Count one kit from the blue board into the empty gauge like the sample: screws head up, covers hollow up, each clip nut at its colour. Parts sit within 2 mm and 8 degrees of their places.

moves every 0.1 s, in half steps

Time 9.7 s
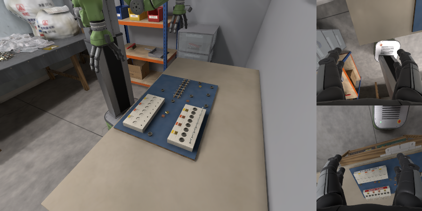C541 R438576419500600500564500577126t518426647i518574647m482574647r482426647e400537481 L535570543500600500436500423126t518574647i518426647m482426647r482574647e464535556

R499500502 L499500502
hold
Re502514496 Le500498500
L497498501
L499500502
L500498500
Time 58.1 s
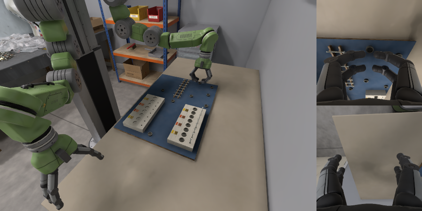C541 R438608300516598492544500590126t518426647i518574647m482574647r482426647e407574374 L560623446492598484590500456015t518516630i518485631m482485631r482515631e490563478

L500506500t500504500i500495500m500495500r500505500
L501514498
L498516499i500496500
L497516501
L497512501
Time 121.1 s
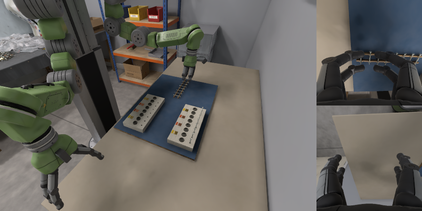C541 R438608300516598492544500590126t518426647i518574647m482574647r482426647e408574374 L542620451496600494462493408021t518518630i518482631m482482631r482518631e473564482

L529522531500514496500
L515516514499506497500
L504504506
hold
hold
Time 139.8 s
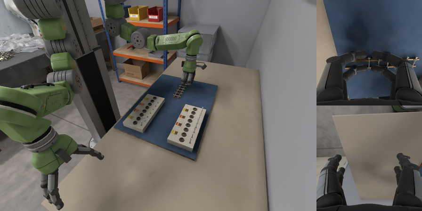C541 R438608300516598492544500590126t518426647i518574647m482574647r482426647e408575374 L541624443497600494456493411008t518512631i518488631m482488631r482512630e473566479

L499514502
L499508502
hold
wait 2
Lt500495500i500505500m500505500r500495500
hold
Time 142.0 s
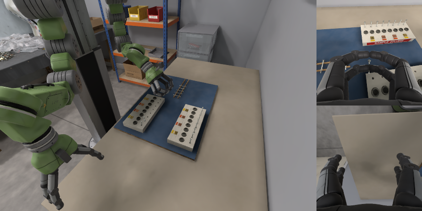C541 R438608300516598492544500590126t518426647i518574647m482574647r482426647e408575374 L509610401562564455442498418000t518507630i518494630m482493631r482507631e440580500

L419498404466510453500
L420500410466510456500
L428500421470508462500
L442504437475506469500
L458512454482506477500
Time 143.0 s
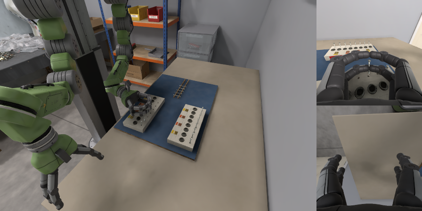C541 R438608300516598492544500590126t518426647i518574647m482574647r482426647e408575374 L485610371575510435435500424000t518507630i518494630m482493631r482507631e443589487

hold
L501506503
L501514503
L498522504
L497522505
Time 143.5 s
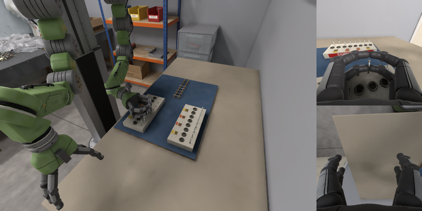C541 R438608300516598492544500590126t518426647i518574647m482574647r482426647e408575374 L485613371575511435435500424000t518507630i518494630m482493631r482507631e443589487

L497514505
hold
hold
hold
hold
Lt500499500i500502499r500498499
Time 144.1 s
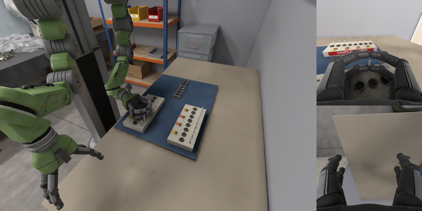C541 R438608300516598492544500590126t518426647i518574647m482574647r482426647e408575374 L485614371575511435435500424000t518507630i518494630m482493631r482507631e443590487

Lt500502500i500499500m500500499r500500499
Lt500504500i500495500m500496500r500504500
Lt500505500i500494500m500495500
Lr500504500
hold
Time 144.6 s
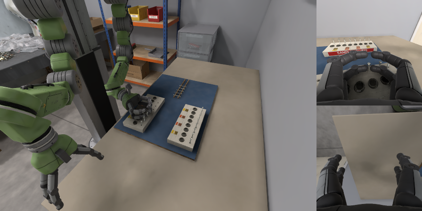C541 R438608300516598492544500590126t518426647i518574647m482574647r482426647e408575374 L485614371575511435435500424005t518511630i518489630m482490630r482510630e443590487

L494490508r500501500
L483476516
L493466528504500505500
L521462542512498515500
L550472559521494529500
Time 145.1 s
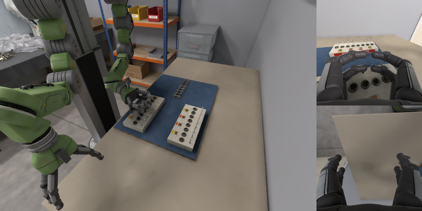C541 R438608300516598492544500590126t518426647i518574647m482574647r482426647e408575374 L484609375575515435435500424008t518512630i518488630m482488631r482512630e443588493

L569490576529492540500
L579504583534492544500
L580510586534492547500
L580512586534492549500
L580514586533494550500
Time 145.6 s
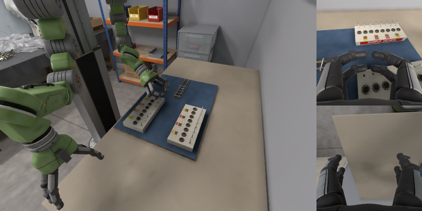C541 R438608300516598492544500590126t518426647i518574647m482574647r482426647e408575374 L506611399562563453441497419008t518512630i518488630m482488631r482512630e440580500

L580514586533494550500
L579516587533492550500
L579516587531492549500
L581518588530492551500
L576518584528492550500
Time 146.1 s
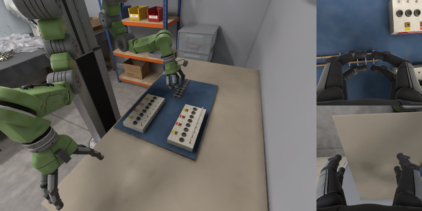C541 R438608300516598492544500590126t518426647i518574647m482574647r482426647e408575374 L526616423526594477448494415008t518512630i518488630m482488631r482512630e452572485

L568520577526494545500
L553524563520496535500
L535526545514496525500
L518522527509498513500
L505510512504498505500
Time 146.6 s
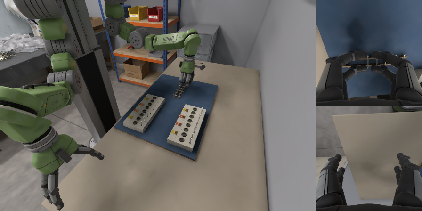C541 R438608300516598492544500590126t518426647i518574647m482574647r482426647e408575374 L538622437497600493453492412008t518512630i518488630m482488631r482512630e471565478

hold
hold
hold
hold
hold
L502502501
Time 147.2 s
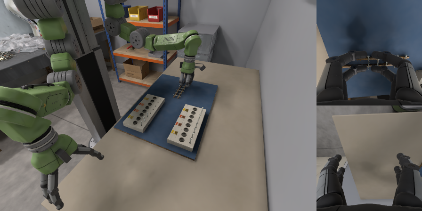C541 R438608300516598492544500590126t518426647i518574647m482574647r482426647e408575374 L538623437497600494454493411008t518512630i518488630m482488631r482512630e472565477

hold
hold
hold
L499508502500498500500
L499516502500494500500
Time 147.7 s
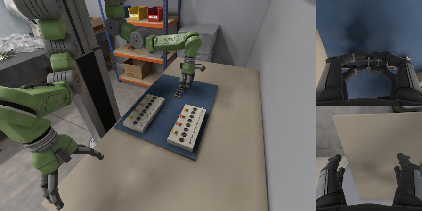C541 R438608300516598492544500590126t518426647i518574647m482574647r482426647e408575374 L538624437497600494455493411008t518512630i518488630m482488631r482512630e472566477

L499516502
L498514504
hold
hold
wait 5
Lt500495500i500505500m500505500r500495500
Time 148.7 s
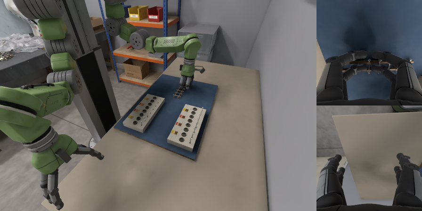C541 R438608300516598492544500590126t518426647i518574647m482574647r482426647e408575374 L538627437497600494456493410008t518512630i518488630m482488631r482512630e472567477

hold
Lt500495500m500505500
Lt500496500i500505500m500505500r500495500
L497488501499500497500t500501500i500501500m500501500r500499500
L495470497497500492500t500499499i500504498m500504498r500496498
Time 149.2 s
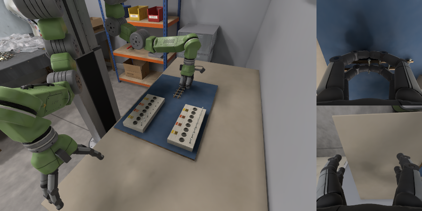C541 R438608300516598492544500590126t518426647i518574647m482574647r482426647e408575374 L538627437497600494456493410000t518506631i518493631m482493631r482507631e471567478

L485456486493502483500t500500499i500502498
L471450469487506473500t500497498i500504497m500505496r500495496
L453452451482506461500t500499499i500502499m500503498r500497498
L440462433478506455500
L431474424474508453500m500503498
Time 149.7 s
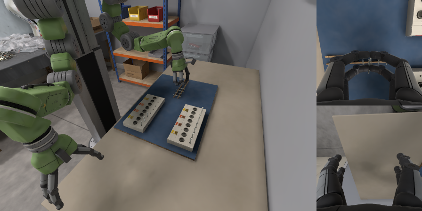C541 R438608300516598492544500590126t518426647i518574647m482574647r482426647e408575374 L530614426525595481451495413000t518507630i518494630m482493631r482507631e454571484

L428482421473510452500
L428488421471508451500
L428492421469508451500
L426492420468510452500
L426494422468510452500
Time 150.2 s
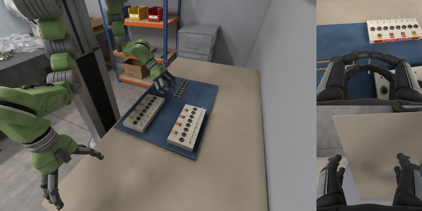C541 R438608300516598492544500590126t518426647i518574647m482574647r482426647e408575374 L512610404560567457443498418000t518507630i518494630m482493631r482507631e440579499

L426494422467510454500
L426496422466510453500
L430498426468510457500
L437502434470508462500
L448506449475506469500
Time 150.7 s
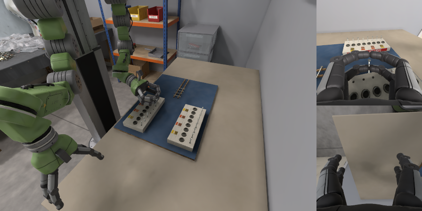C541 R438608300516598492544500590126t518426647i518574647m482574647r482426647e408575374 L494608383575524439437500423000t518507630i518494630m482493631r482507631e443587499

L463512463483506480500
L477510479490504488500
L490504493
hold
hold
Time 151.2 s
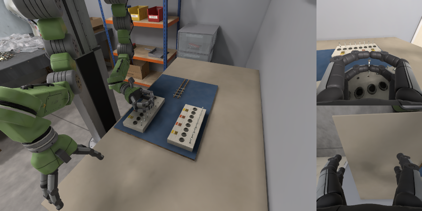C541 R438608300516598492544500590126t518426647i518574647m482574647r482426647e408575374 L488609377575511435435500424000t518507630i518494630m482493631r482507631e443589494

hold
hold
L501510503
L500520504
L497524505
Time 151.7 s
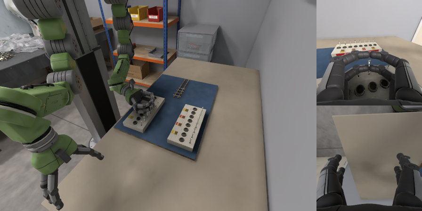C541 R438608300516598492544500590126t518426647i518574647m482574647r482426647e408575374 L488612377575511435435500424000t518507630i518494630m482493631r482507631e443590494

L495522504
L497514505
hold
hold
Lr500497498
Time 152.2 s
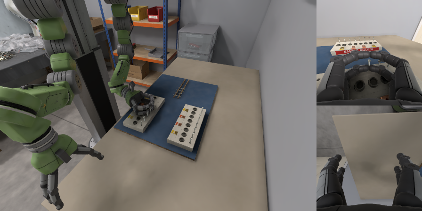C541 R438608300516598492544500590126t518426647i518574647m482574647r482426647e408575374 L488615378575511435435500424000t518507630i518494630m482493631r482507631e443590494

L499498502i500501499
Lt500501500i500500499m500501499r500499499
Lt500503500i500497500m500498499r500502499
Lt500504501i500495501m500496500r500505500
Lt500504501i500495501m500495500
